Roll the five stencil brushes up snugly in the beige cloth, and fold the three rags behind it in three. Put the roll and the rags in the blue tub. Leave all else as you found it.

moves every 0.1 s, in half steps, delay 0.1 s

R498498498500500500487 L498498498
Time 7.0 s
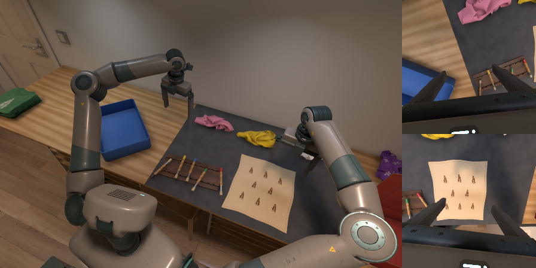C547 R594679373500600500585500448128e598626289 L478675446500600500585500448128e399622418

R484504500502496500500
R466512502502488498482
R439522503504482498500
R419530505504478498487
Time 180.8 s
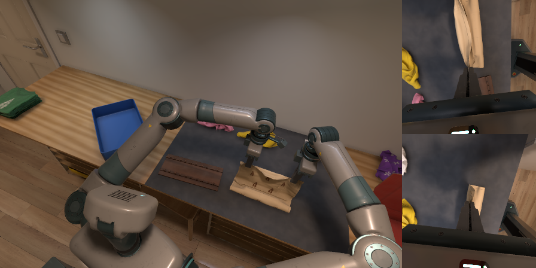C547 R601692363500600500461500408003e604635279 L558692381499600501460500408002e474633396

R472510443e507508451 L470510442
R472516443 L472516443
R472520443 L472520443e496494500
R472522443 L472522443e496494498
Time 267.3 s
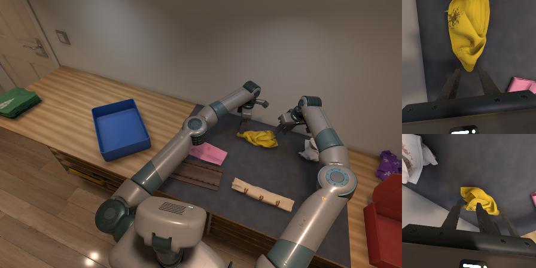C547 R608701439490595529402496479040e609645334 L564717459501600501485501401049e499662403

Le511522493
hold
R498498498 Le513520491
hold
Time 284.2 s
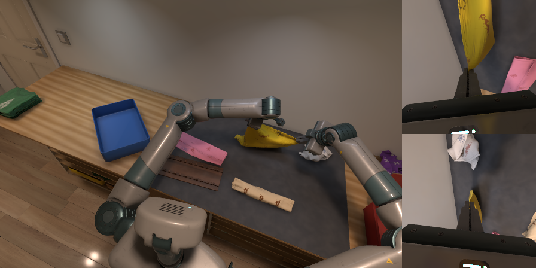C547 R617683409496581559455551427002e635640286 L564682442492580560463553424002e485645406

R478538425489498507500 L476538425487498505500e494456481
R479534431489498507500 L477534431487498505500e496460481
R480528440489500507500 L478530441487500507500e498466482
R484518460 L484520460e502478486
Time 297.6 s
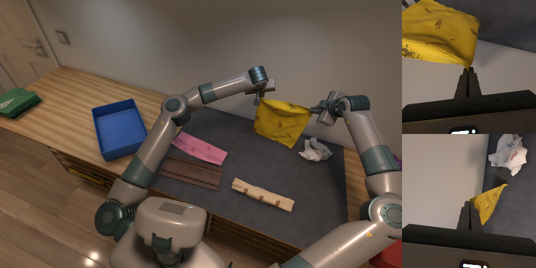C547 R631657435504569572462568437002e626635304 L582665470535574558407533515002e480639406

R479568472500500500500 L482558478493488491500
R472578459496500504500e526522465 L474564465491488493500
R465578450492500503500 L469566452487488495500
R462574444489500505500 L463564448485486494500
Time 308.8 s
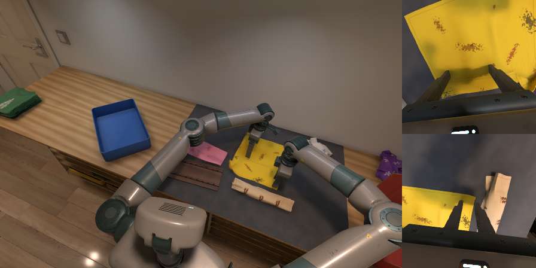C547 R595722378500600501460500408033e630641301 L577728432500600500448500415108e496668406

L472498513
L466498516e476496516
L462498520
L459498522
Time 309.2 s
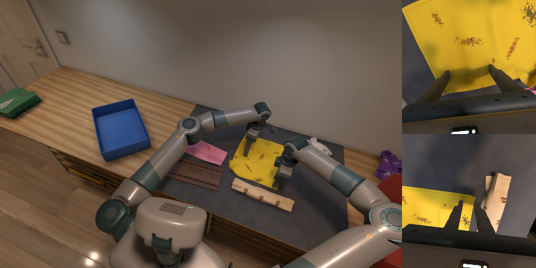C547 R595722378500600501460500408033e630641301 L574728435500600500448500415108e493668408

L455498525
L453498525
L453498527
L453498525
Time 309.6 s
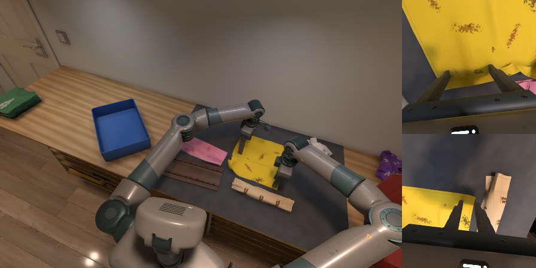C547 R595722378500600501460500408033e630641301 L567729439500600500448500415108e486668412

L453498525
L455498523
L457496524
L459494522
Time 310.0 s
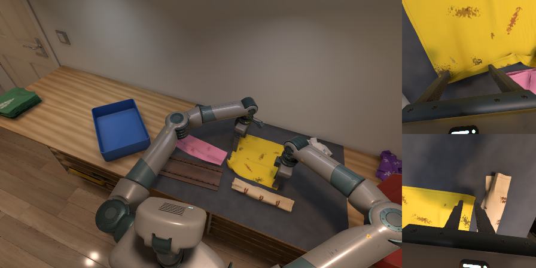C547 R595722378500600501460500408033e630641301 L560728443500600500448500415108e480668416

L464490520
L466486516500500500490
L469476511e479486506
L470464503500500500489e479476504
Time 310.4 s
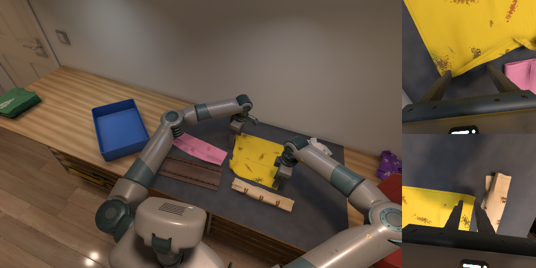C547 R595722378500600501460500408033e630641301 L554727446500600500448500415098e474668418

L470452497
L471446491500500500491
L475448489
L477452489
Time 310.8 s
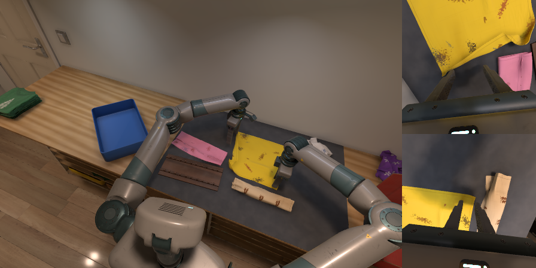C547 R595722378500600501460500408033e630641301 L550720446500600500448500415080e470664419

L485468492
L490482495
hold
hold
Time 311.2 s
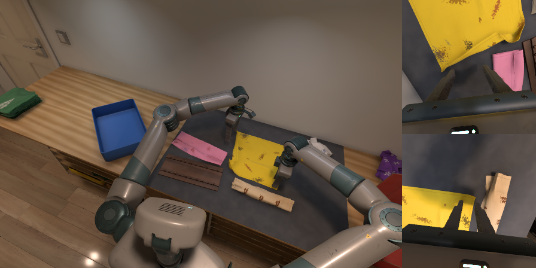C547 R595722378500600501460500408033e630641301 L548715445500600500448500415080e467661419

hold
L506498481500500500491
L516500462500500500482
L531500437
L539502422500500500491
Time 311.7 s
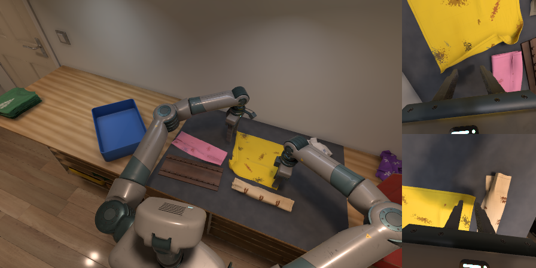C547 R595722378500600501460500408033e630641301 L549715443500600500448500415062e468660419

L544502410e532500487
L544502406500500500491e536494484
L542502410
L539506416
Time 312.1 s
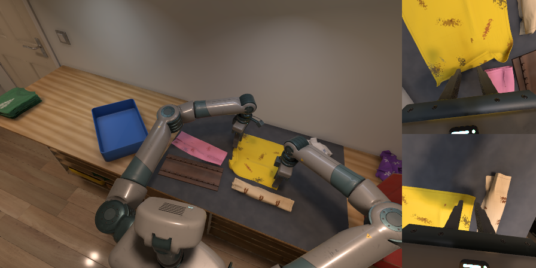C547 R595722378500600501460500408033e630641301 L556716430500600501448500415044e472660417

L532520431
L524536446498500498496
L514548461
L509552471
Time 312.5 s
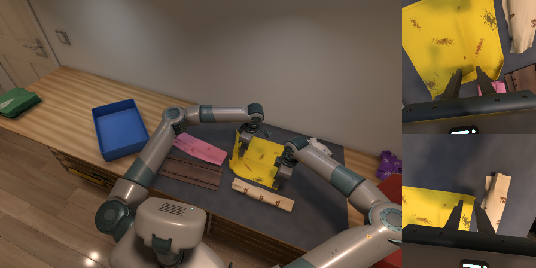C547 R595722378500600501460500408033e630641301 L562719418500600501448500415040e477661415

L504544480
L497534490
L494522497
L492514503
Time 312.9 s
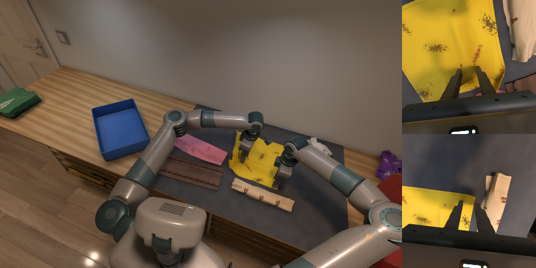C547 R595722378500600501460500408033e630641301 L563726414500600500448500415040e478665416

L494508503
hold
L496500500
hold
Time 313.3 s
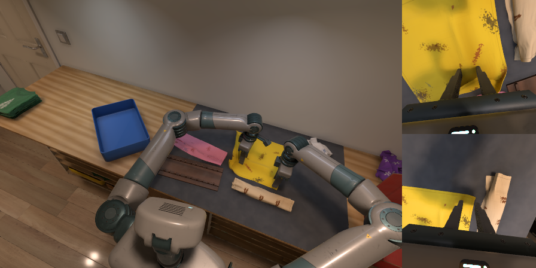C547 R595722378500600501460500408033e630641301 L563728415500600500448500414040e477667416

hold
L487498505
L479498510
L468498517
L461498522e468496513
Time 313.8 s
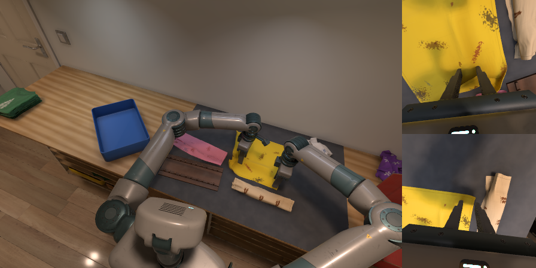C547 R595722378500600501460500408033e630641301 L561729416500600500448500415040e476667417

L457498524
L455496525
L457496524
L459494522
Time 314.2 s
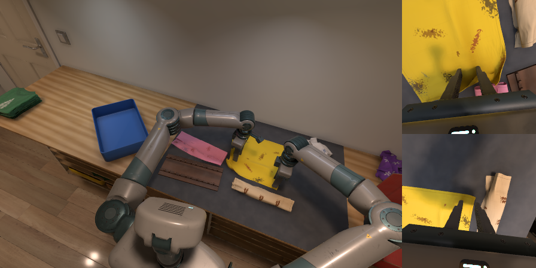C547 R595722378500600501460500408033e630641301 L555728420501600500448500415040e470666419

L462490518
L462488516
L464482514
L466478512
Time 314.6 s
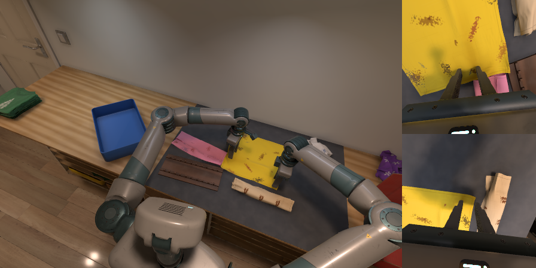C547 R595722378500600501460500408033e630641301 L549727423501600500448500414040e464666421

L469474511
L469470509
L467462504
L466456498500502500497
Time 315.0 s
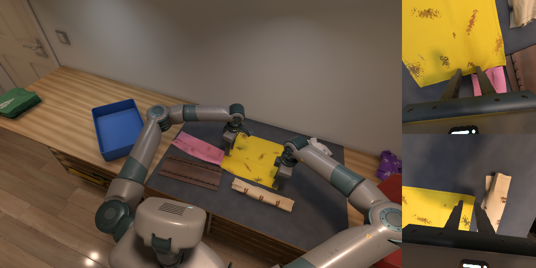C547 R595722378500600501460500408033e630641301 L544723425501600500448500414040e459664422

L465450492
L465450490
L467452488e480470498
L473458489
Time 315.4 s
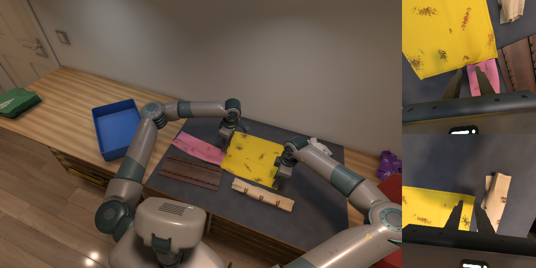C547 R595722378500600501460500408033e630641301 L539716424501600500447501415037e454661422

L481472492
hold
hold
L498496500
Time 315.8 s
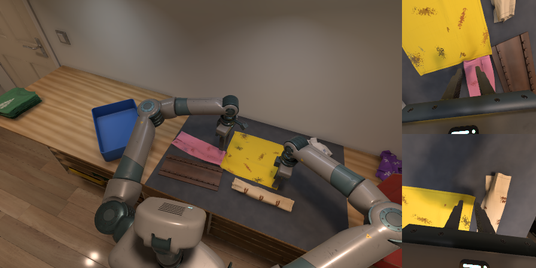C547 R595722378500600501460500408033e630641301 L536712423501600500447500415037e451657422

hold
hold
L504504480500496500500
R496500500 L510512461500492500497
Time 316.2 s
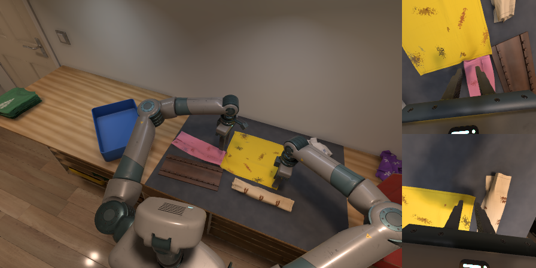C547 R595722378500600501460500408033e630641301 L536711423501600500448500415037e451657422

R494502499 L517520437500488500500
R494504499 L523526422500486500500
R492504499 L526530412500486500500
R492504499 L526532410500488500500
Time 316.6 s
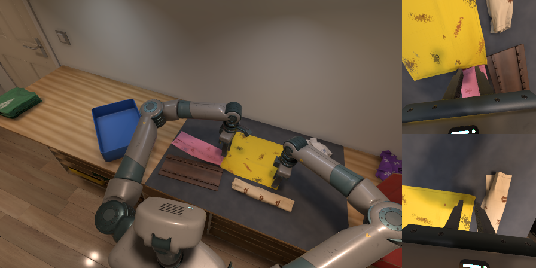C547 R594722379500600501460500408033e630641302 L539715414500600500453500412034e454658422

R492506499500498500500 L525534418500488500500
R494506499 L520534432500488500500
R496510500 L511534455
R496512500 L505532476498494500500
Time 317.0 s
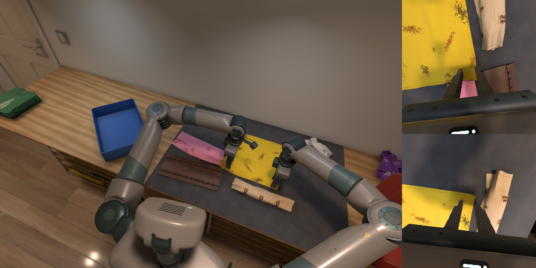C547 R594723379500600500461500408033e630642302 L543721401500600501459501409034e460659421

R496518498e497504510 L501532490e506516503
R498520498e499506510 L498532496
R498524498 L498530498
R498524498 L498528500
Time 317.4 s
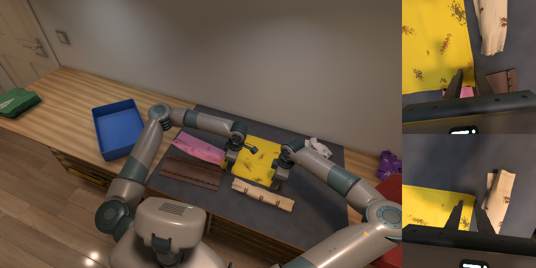C547 R593727379500600500461500408033e630642303 L544726399500600500461500408034e462662421

R498518500 L498520500
hold
hold
hold
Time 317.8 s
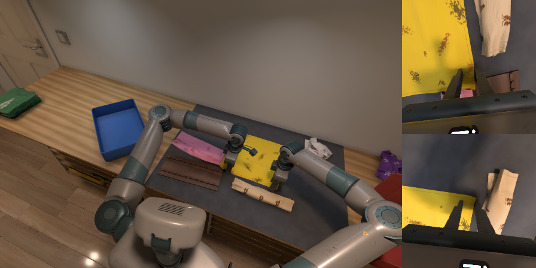C547 R593729378500600501461500408033e630643303 L544729399500600500461500408034e462664421

R500502502500500500495 L500502502500500500494
R500502504498500500489 L500502504500500500490
R501502506 L501502506
R501502506500500500494 L501502506500500500492
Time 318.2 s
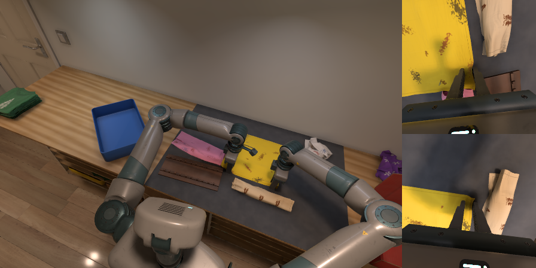C547 R594729379500600500461500408022e630643304 L544729400500600500461501408024e462664421

R501502508500500500500 L501502508
R501502506500500500495 L501502508500500500494
R503502508 L503502508
R503502508500500500495 L503502510500500500495
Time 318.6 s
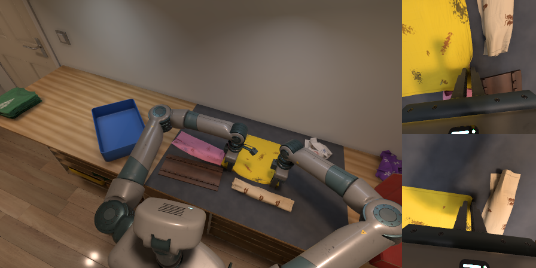C547 R594729380500600500461500408010e630644305 L544729401500600500461500408011e462664421

R503502510500500500495 L503502510500500500495
R503502510 L503506512
hold
hold
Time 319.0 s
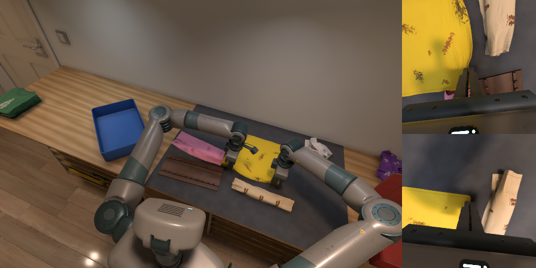C547 R595729381500600500461500408003e629644306 L545729402500600500461500408004e462664421

hold
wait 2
R503496494 L502498496
R507486487 L507490489
R513476477 L510480481
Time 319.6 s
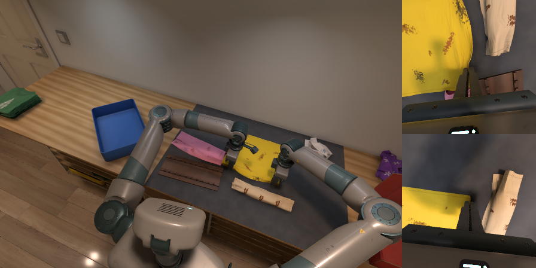C547 R595729381500600500461500408003e629644306 L545728402500600500461500408004e463664421

R511466473 L511470477
R508456479 L508456481
R505448489 L505448490500502500495
R504444498 L502444498
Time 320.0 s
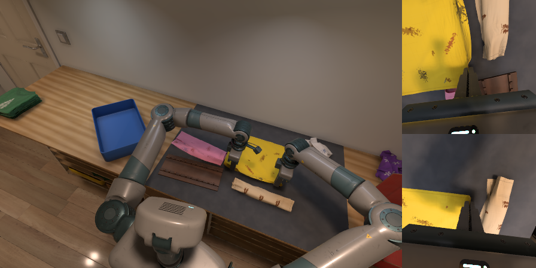C547 R597724378500600500461500408003e631643301 L547724399500600500461500408002e465661420

R504442504e488476499 L502442504500500500500
R501444506e488476501 L502446504
R500452504e488480503 L502452504
R500466502e494488503 L500466502
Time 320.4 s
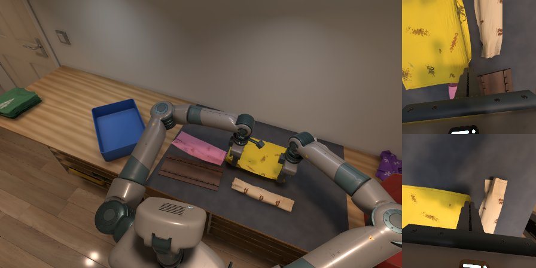C547 R598715378500600500461500408003e630639300 L548715399500600500461500408002e466657419

Re496496504
hold
hold
hold
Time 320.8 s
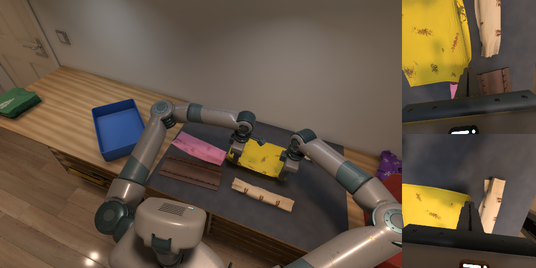C547 R598712379500600500461500408003e629637299 L548712400500600500461500408002e466655418

hold
R495498493 L496498498
R493496491 L494498495
R491496487 L494496495
R491494487 L494494495
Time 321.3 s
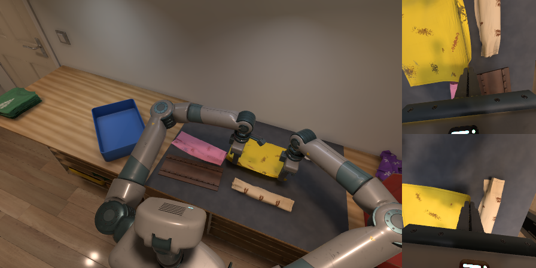C547 R598712378500600500461500408003e629637299 L548712399500600500461500408002e466655418

R496494498498500502500 L498494502498500502500
R501492510496500502500 L501492510496500502500
R508490523492500503500 L508492521494500503500
R511490531492500503500 L511492529492500503500e510502497
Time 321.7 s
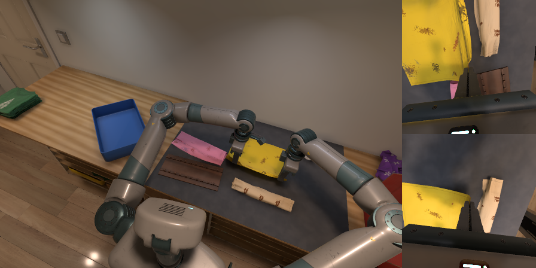C547 R598711378499600499461499408003e629637299 L548711400499600499461498408002e466655418

R514490538492500503500 L512490534492500503500
R516490542492500503500 L514490536492500503500
R516490542492500503500 L514490538492500503500
R518492542492500503500 L514492538492500503500
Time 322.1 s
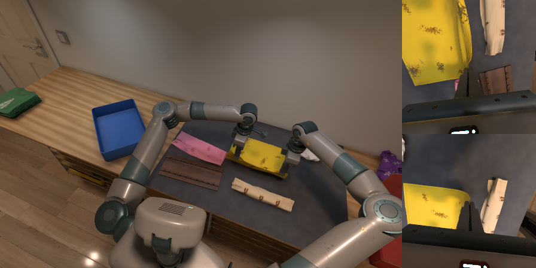C547 R600710384497600493461493408003e626638306 L551710406497600494461493408002e468655417

R516500540489500505500 L514500538489500505500
R514508538487500505500 L514508536487500505500
R514516536485500506500 L512518534485500506500
R514522536483500506500 L512522536485500506500
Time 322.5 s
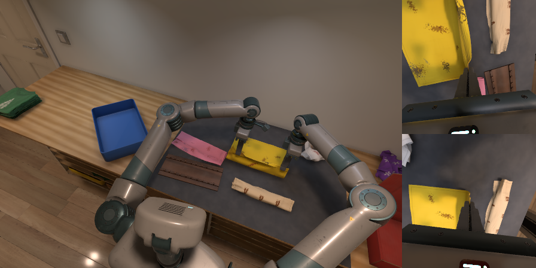C547 R603710391494599487461486409003e622640314 L553710412495599487461486409002e472657416

R512526534483500506500 L512526534485500506500
R511528531483500506500 L513528532485500506500
R511534529485500504500 L511532529485500506500
R509538527487500505500 L509538527485500506500
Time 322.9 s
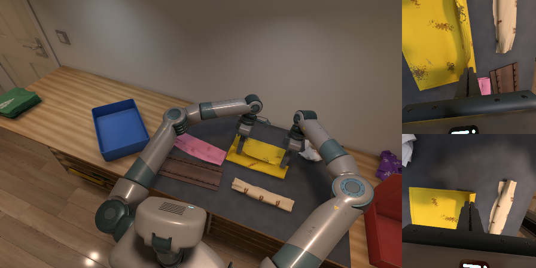C547 R605714397490597477462475411003e617645325 L556714418491597478462476411002e478661415

R509542525487500505500 L509542525487500507500
R510544523487500505500 L510544523487500505500
R508540519487500505500 L508540519487500505500
R504534515487500505500 L504534515489500505500
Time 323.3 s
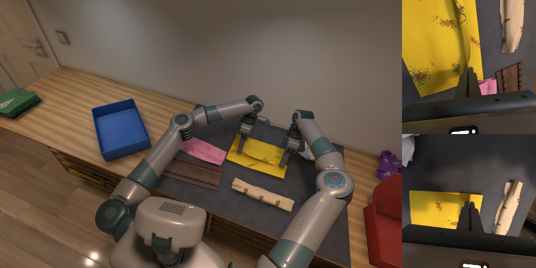C547 R607721401487595470463468413003e612653334 L558721422488595470463468413002e486667412

R501522508 L501522508491500505500
hold
hold
hold
